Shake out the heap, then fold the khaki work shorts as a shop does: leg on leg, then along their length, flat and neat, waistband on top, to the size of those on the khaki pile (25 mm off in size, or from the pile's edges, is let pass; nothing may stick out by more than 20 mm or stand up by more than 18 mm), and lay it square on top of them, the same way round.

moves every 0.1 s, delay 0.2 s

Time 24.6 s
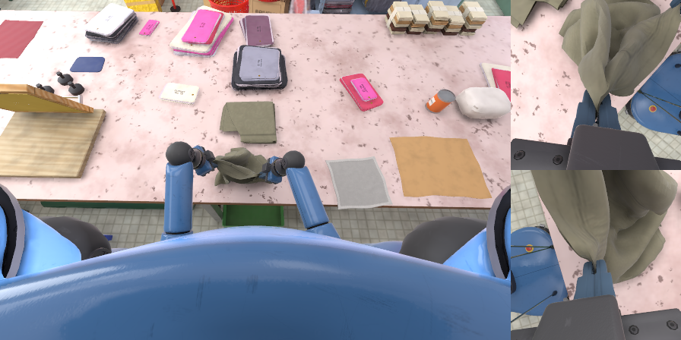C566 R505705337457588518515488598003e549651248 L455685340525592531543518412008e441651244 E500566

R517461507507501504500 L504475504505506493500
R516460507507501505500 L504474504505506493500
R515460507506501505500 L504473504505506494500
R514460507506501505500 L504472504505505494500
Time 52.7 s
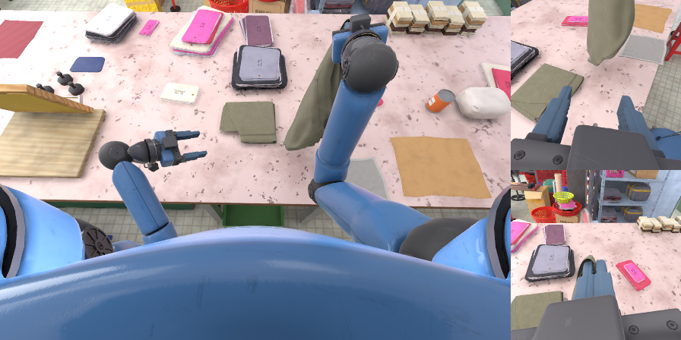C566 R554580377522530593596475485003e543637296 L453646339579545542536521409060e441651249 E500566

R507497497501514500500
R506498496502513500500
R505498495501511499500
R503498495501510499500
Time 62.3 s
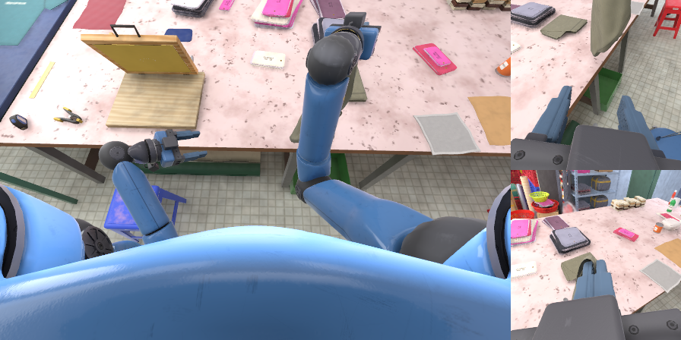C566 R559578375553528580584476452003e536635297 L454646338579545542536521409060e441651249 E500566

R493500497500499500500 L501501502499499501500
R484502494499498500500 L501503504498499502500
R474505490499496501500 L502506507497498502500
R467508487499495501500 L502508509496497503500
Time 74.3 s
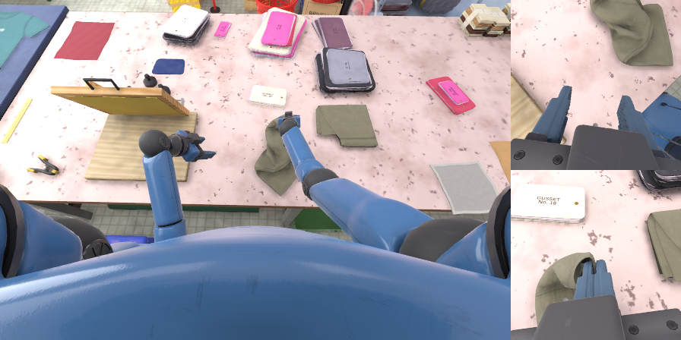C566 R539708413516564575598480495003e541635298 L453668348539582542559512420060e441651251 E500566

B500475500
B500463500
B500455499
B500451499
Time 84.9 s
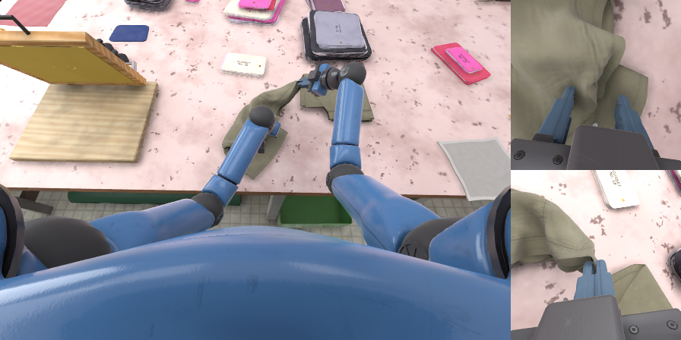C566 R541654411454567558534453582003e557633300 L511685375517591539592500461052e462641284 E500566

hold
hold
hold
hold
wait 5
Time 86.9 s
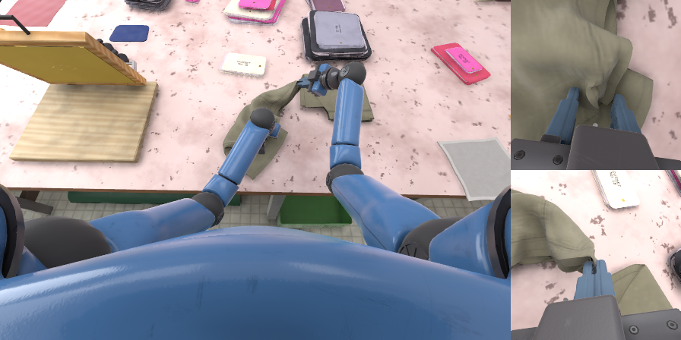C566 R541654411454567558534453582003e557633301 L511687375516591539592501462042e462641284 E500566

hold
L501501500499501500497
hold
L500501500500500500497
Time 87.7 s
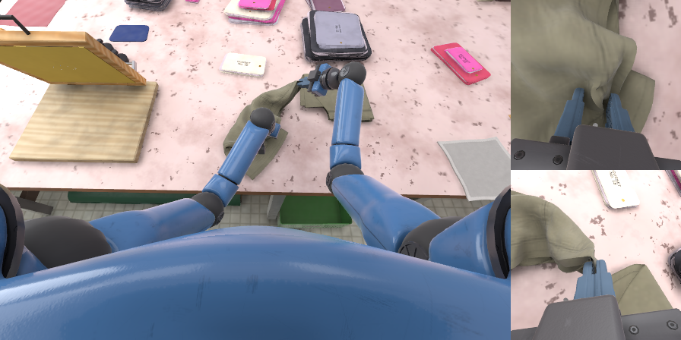C566 R541654411454567558534453582003e557633301 L511687375516591539592501461028e462641284 E500566

L500501500
L501500500500500500497
hold
L501500499499500499497
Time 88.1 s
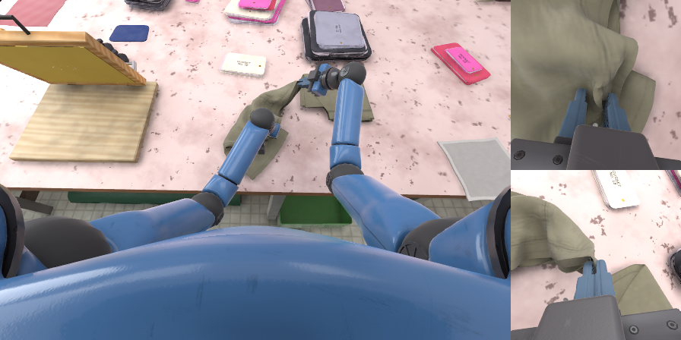C566 R541654411454567558534453582003e557633301 L511687375516591539592501461022e462641284 E500566

hold
L500500500500500500497
hold
L500501500500500500497
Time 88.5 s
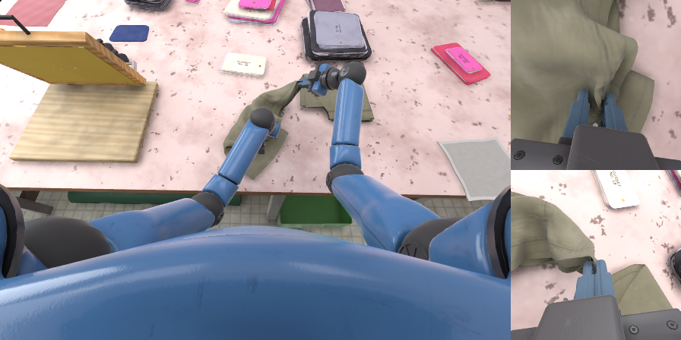C566 R541654411454567558534453582003e557633300 L511687375516591539592500461017e462641284 E500566

hold
L500500500500500500497
L500500500500500500493
L501500500500500499494
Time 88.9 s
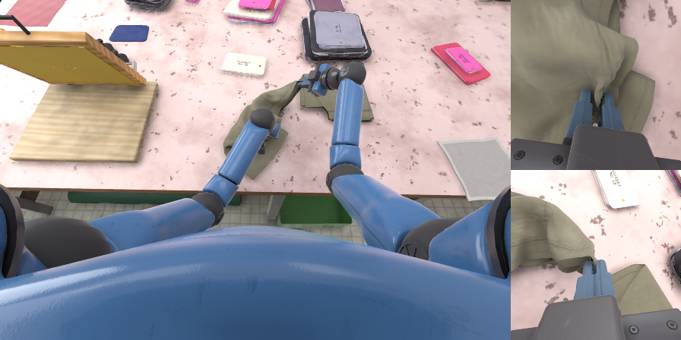C566 R541654411454567558534453582003e557633301 L511687375516591539592500461011e462641284 E500566

hold
L500500500500500500500
hold
hold
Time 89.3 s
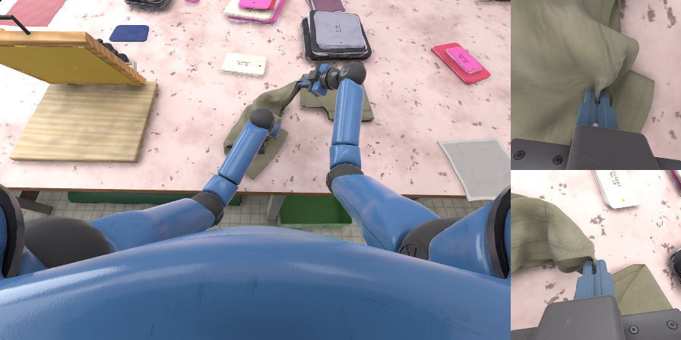C566 R541654411454567558534453582003e557633301 L511687375516591539592500461004e462641284 E500566

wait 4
R500498498 L499494499500502500500
R500495497 L498488498500504500500
R501493495 L496480497500506500500
R501491493 L494473497500507500500
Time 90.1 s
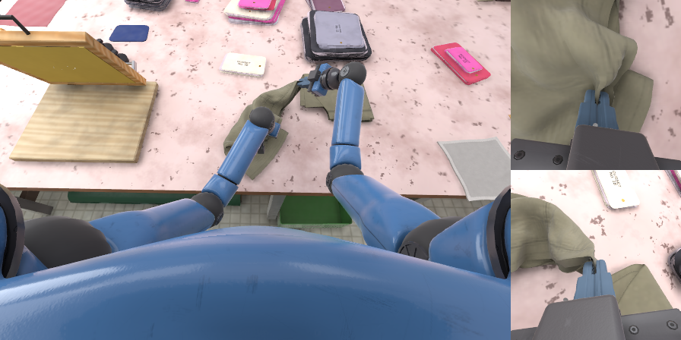C566 R541653410454567558534454582003e557634300 L511684375517591539591500459004e461642283 E500566

R500489491 L493469497500509500500
R499487489 L491467496500511500500
R500486488 L488467495501511501500
R500486486 L487469495503511501500
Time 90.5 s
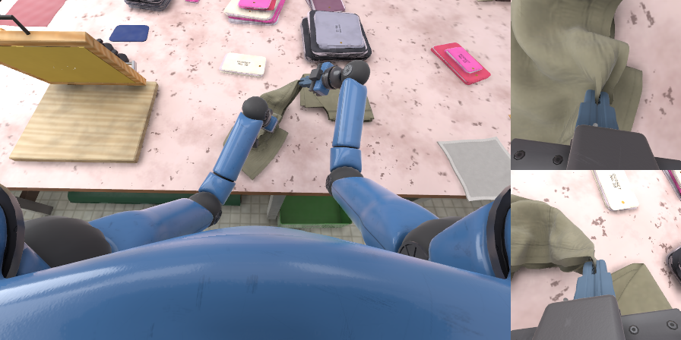C566 R541648407454567558534453582003e557635298 L508671373523591536585500447004e460642284 E500566

R499486485 L485471495506512502500
R498486483 L483473495508512502500
R498486481 L480475494508512503500
R498486481500499501500 L479476494508512503500
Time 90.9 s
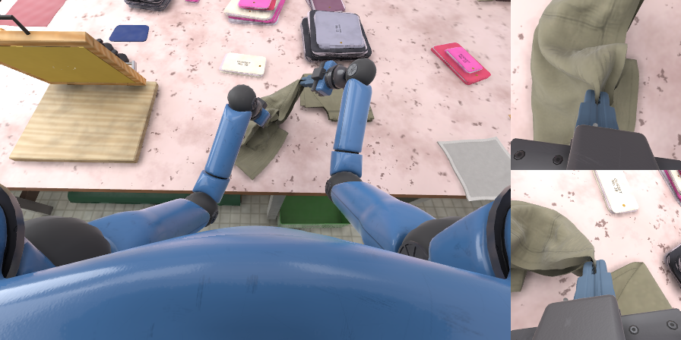C566 R541642400454567558534453582003e557637295 L501658371527588539574507433004e456643283 E500566

R497486480 L478477494508511502500
R496486478 L477477494508511502500
R496485477499499500500 L476477493509512503500
R495485477 L475477493509512503500
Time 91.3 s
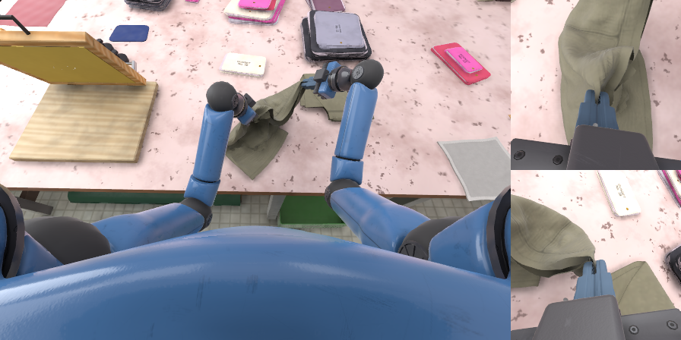C566 R540636391453567558534454582003e556640290 L491648369531584545560519422004e452644281 E500566

R495484477 L476476493508511503500
R494484476500499501500 L477475493508511502500
R494484475499499502500 L478473493508510500500
R493483474 L478472493507508498500
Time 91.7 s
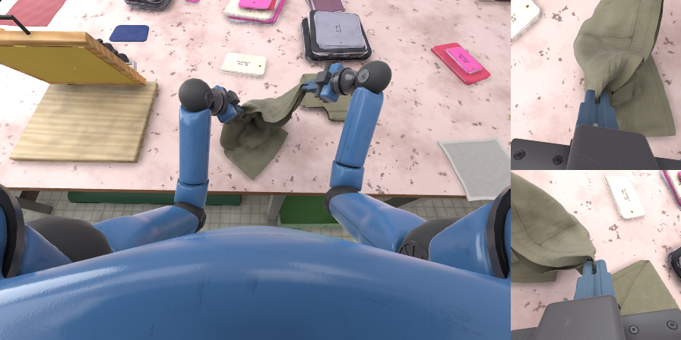C566 R537629381452567557534454582003e556642287 L480637366537579549544532416004e448645280 E500566

R490482472499499501500 L478471493507507496500
R489482472 L479472493506506496500
R489483474499499502500 L481474494506506497500
R490485476 L483476495505505497500
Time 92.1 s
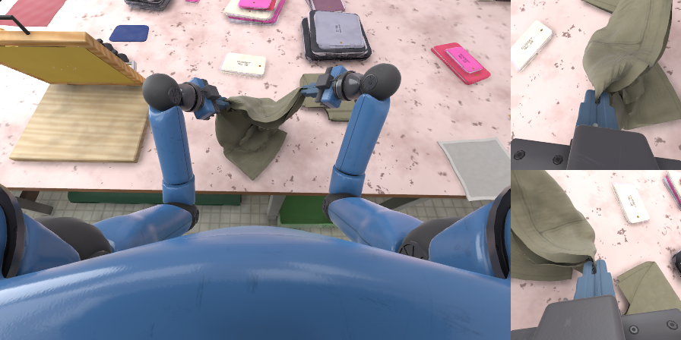C566 R534622369451567556534456583003e555643284 L471625363546572553537539415004e442645282 E500566

R492489481 L487482495504504498500
R494493487 L492488497503503498500
R497496494 L496493498
hold
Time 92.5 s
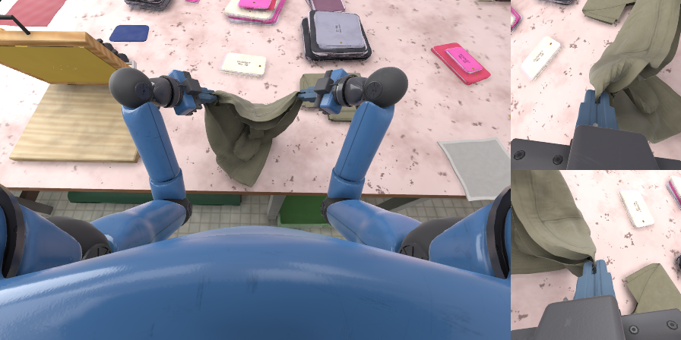C566 R530617360449566555535457583003e554644283 L465617361552566554533543416004e438644284 E500566

hold
hold
hold
hold
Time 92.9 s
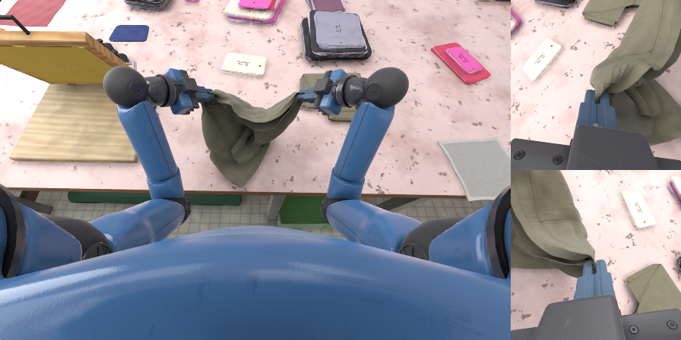C566 R530617360449566555534457584003e554644283 L464616361552566554533543416004e438643285 E500566

hold
hold
R500498499 L500498500
R500494499e500495500 L500494500e500494500
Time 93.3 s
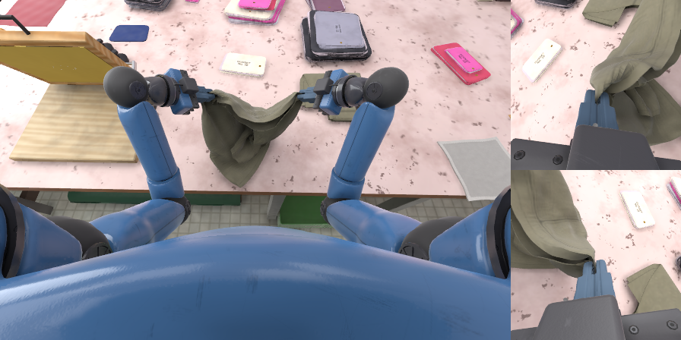C566 R530617360449566555534457583003e554644283 L464616361552566554533543416004e438643285 E500566

R500488500e500489499 L500488500e500489499
R500483500e500484499 L500483499e500484499
R500480499e500481500 L500480499e500481500
R500476499e501478503 L500475499e500478503
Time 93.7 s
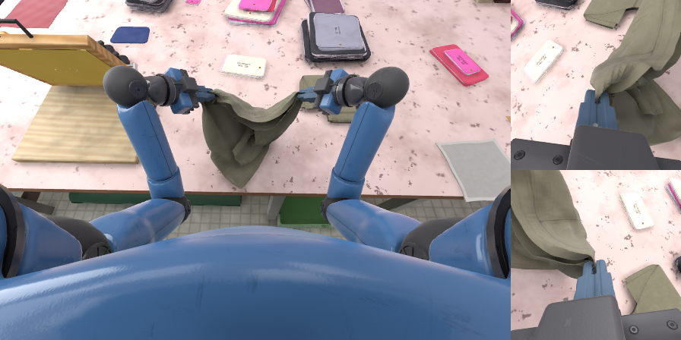C566 R530616360449566555534457583003e554643283 L465616361552566554533543416004e438643285 E500566

R500474499e501478503 L500474500e500478504
R500476500e501478502 L500476500e500478502
R500479500e500479500 L500479499e500479500
R500479499e500480499 L500479499e500480500
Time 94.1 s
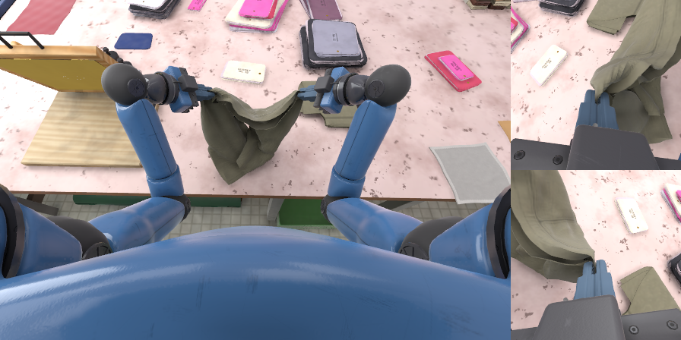C566 R530615360449566555534457583003e554643285 L465614361552566554533543416004e438643286 E500566

R500479499e500480500 L500479499e500480500
R500478500e501480501 L500478500e500480501
R500480500e500480500 L500479500e500480500
R500480499e500480499 L500479500e500480500
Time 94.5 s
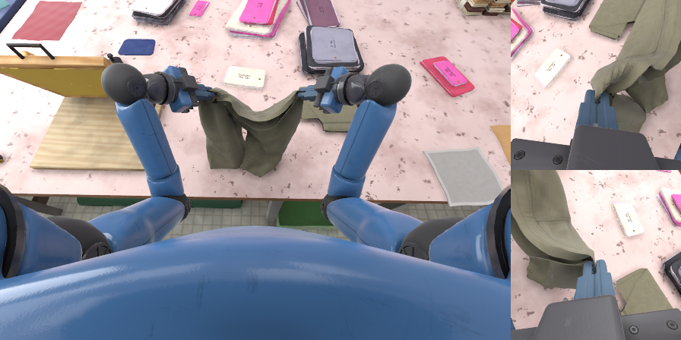C566 R530614360449566555534457583003e554643285 L465614361552566554533543416004e438643286 E500566

R500480499e500480498 L500481499e500480499
R501479499e500480499 L500480499e500480499
R501479500e501480500 L500479499e500480500
R500479500e500480500 L500478500e500480501
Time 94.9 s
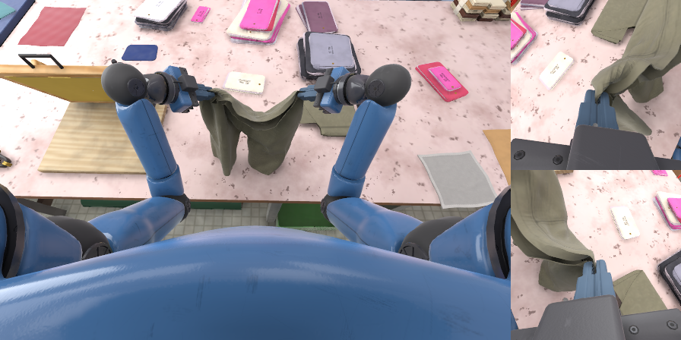C566 R530615360449566555534457583003e554643284 L465615361552566554533543416004e438643286 E500566

R500480500e500480499 L500479500e500480500
R500479499e500480499 L499479499e500480500
R500479499e500480500 L499479499e500480500
R500480499e500480499 L500480499e500480499
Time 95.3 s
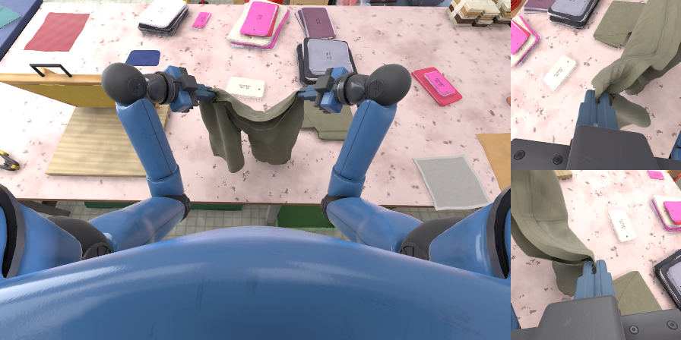C566 R530615360449566555534457583003e554643284 L464614361552566554533543416004e438643286 E500566

R500479499e500480500 L500479500e500480500
R500479500e500480500 L500479500e500480500
R500482500e500481497 L500483499e500481497
R500488499e500485493 L500488499e501485493
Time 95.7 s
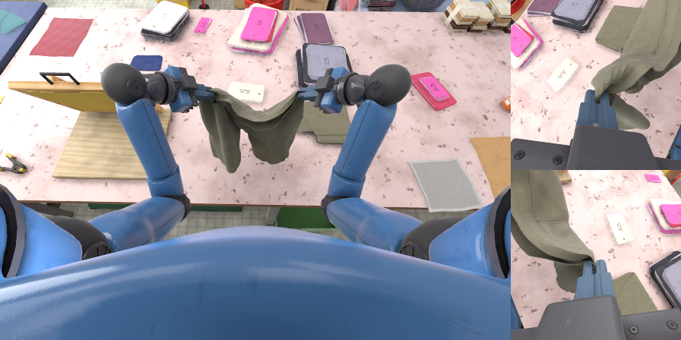C566 R530615360449566555534457583003e554643285 L464614361552566554533543416004e438643286 E500566

R500493499e500492495 L500493499e501491496
hold
hold
hold
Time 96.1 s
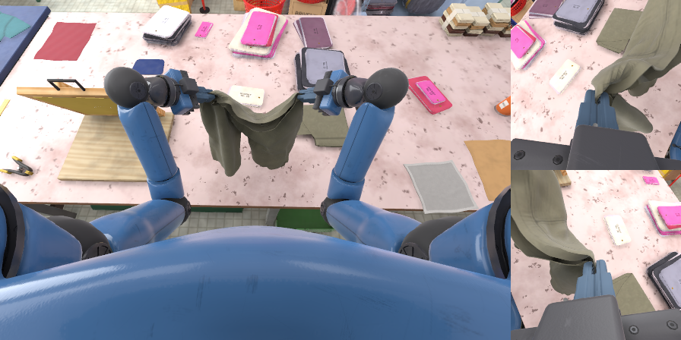C566 R530617360449566555534457583003e554644283 L464616361552566554533543416004e438644284 E500566

hold
hold
R500499499
hold
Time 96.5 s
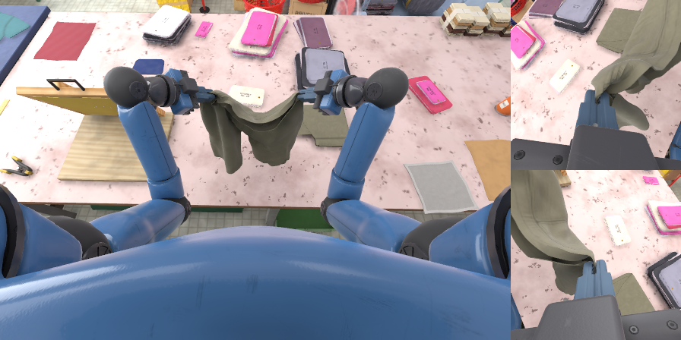C566 R530617360449566555534457583003e554644283 L464616361552566554533543416004e438643284 E500566

hold
L500499500
hold
hold
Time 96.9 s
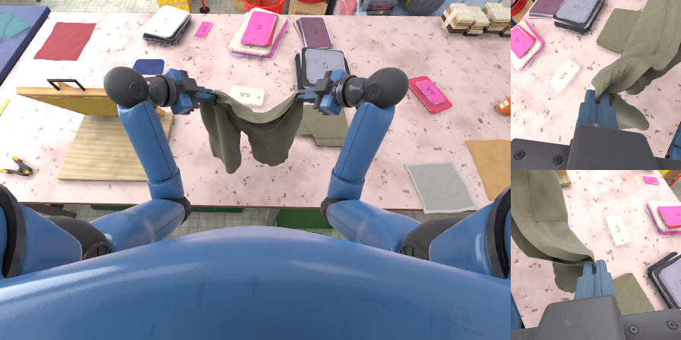C566 R530617360449566555534457583003e554644283 L464616361552566554533543416004e438643285 E500566

hold
hold
hold
hold
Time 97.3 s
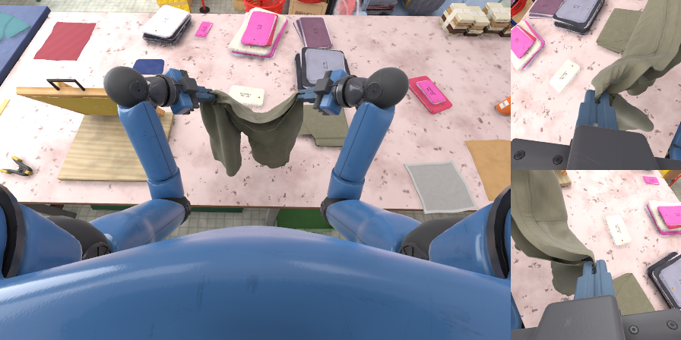C566 R530617360449566555534457584003e554644283 L464616361552566554533543416004e438643285 E500566

hold
hold
hold
hold
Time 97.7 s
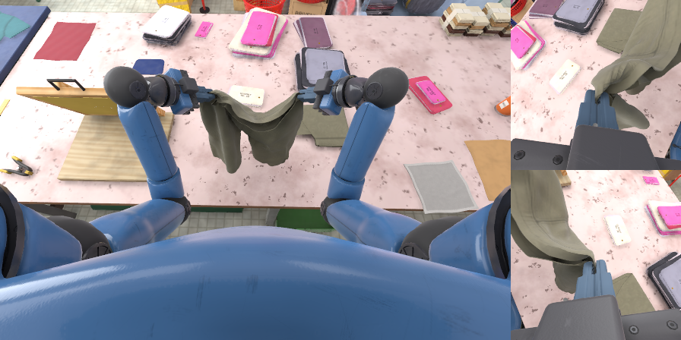C566 R530617360449566555534457583003e554644283 L464616361552566554533543416004e438643285 E500566

hold
hold
hold
hold
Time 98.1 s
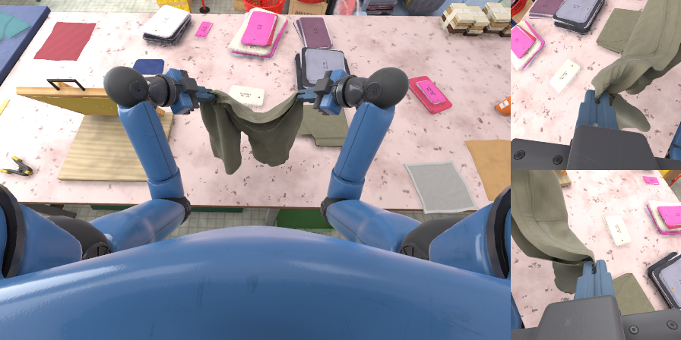C566 R530617360449566555534457583003e554644283 L464616361552566554533543416004e438643285 E500566

hold
hold
R504498501500500501500 L495498501
R509497502500500502500 L491497503501500499500
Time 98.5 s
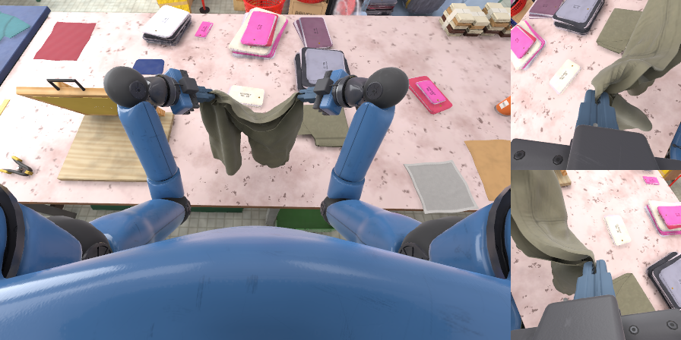C566 R530617360449566555534457583003e554644283 L464616361552566554533543416004e438643285 E500566

R511496503500500502500 L489497504501500498500
R511497504500500502500 L489497504
R511497504 L489496503500500499500
R510496503500500501500 L490496503500500499500
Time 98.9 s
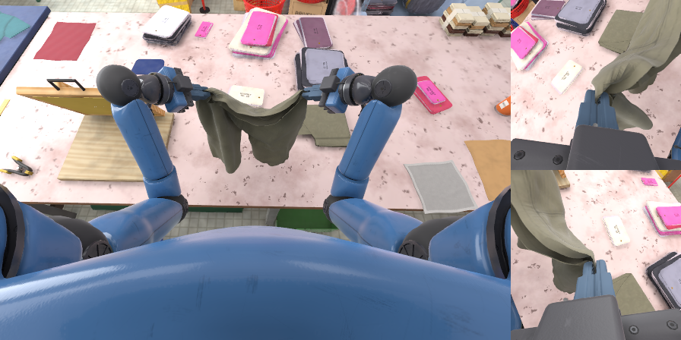C566 R534615361447565555536458583003e556643284 L460615363554565554533543416004e436643286 E500566

R506497501500500501500 L493498502500500499500
hold
L500499499
hold
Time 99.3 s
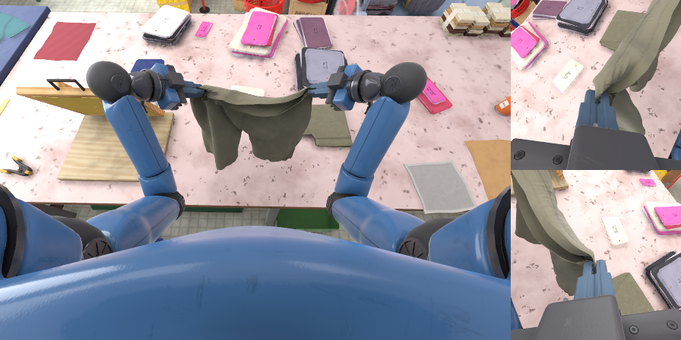C566 R537615362447564555536459583003e558642285 L457615364554564554534542416004e434642287 E500566

hold
hold
hold
hold
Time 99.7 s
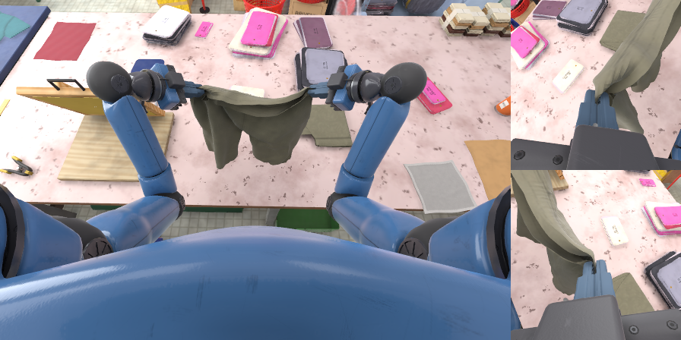C566 R537615362447564555536458583003e558642285 L457614364554564554534542416004e434642287 E500566

hold
hold
hold
hold
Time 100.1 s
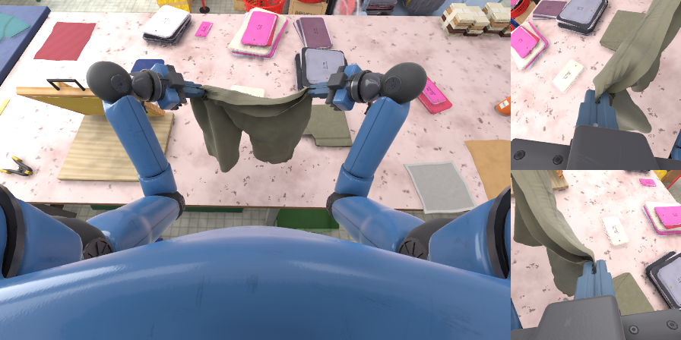C566 R537615362447564555536459583003e558642285 L457614364554564554534542416004e434642287 E500566

hold
hold
hold
hold
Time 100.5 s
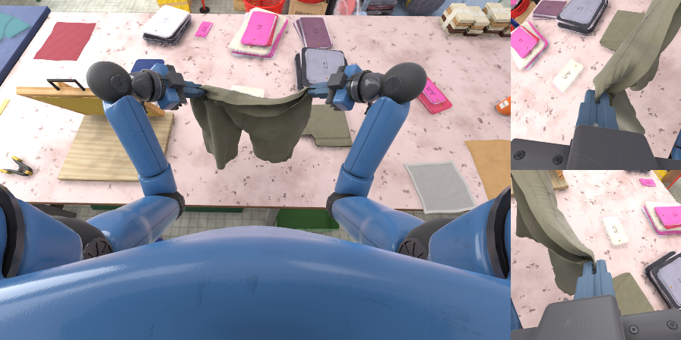C566 R537615362447564555536459583003e558642285 L457615364554564554534542416004e434642287 E500566

hold
hold
hold
hold
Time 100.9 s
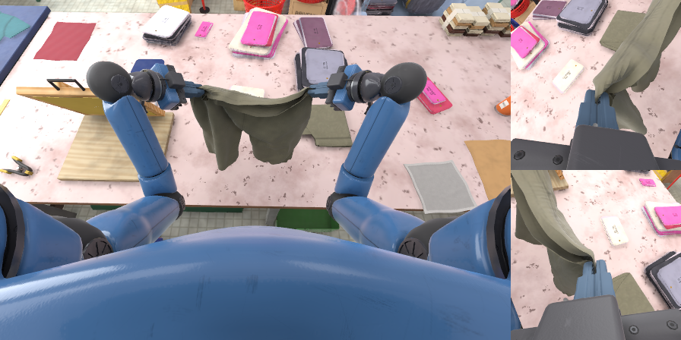C566 R537615362447564555536459583003e558642285 L457614364554564554534542416004e434642287 E500566

hold
hold
hold
hold
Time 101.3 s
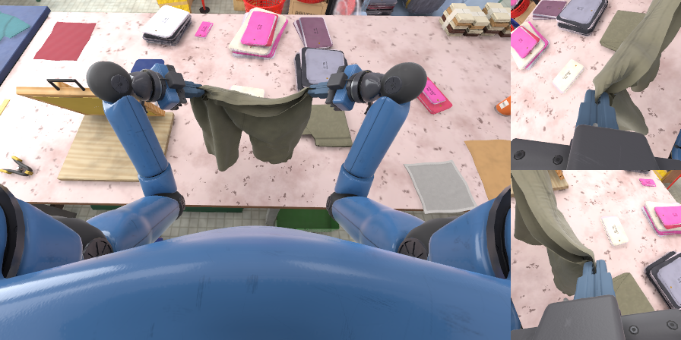C566 R537615362447564555536459583003e558642285 L457614364554564554534542416004e434642287 E500566

hold
B500504500
B500515500
B500529499
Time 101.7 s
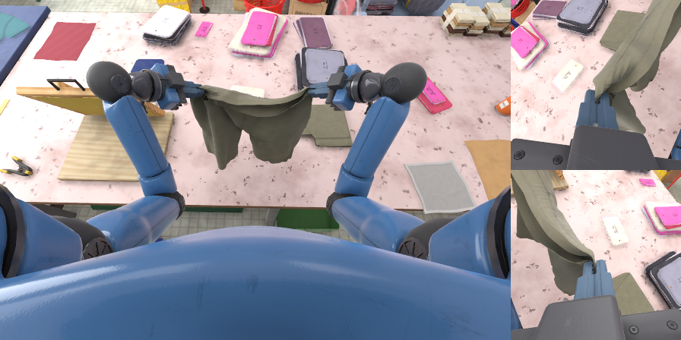C566 R537615362447564555536459583003e557642285 L457614364554564554534542416004e433642287 E500566

B500540499
B500546500
B500548500
B500545500
